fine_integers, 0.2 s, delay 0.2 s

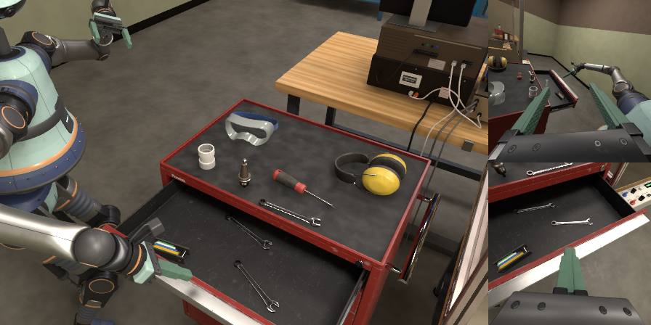R 445 -600 134, 64 15 -75, 22 -97 -1, 0. L 320 53 405, 18 -98 -12, -91 -21 37, 80. Camera 461 -1133 868, 16 76 -63, 98 -21 0
44480,-60035,13408,-28424,-3183,-10748,0,32018,5278,40523,15704,-8704,10148,8000

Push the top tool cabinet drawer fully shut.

40655,-64841,9309,-28493,-3310,-10717,0,32003,5282,40529,15704,-8705,10151,8000
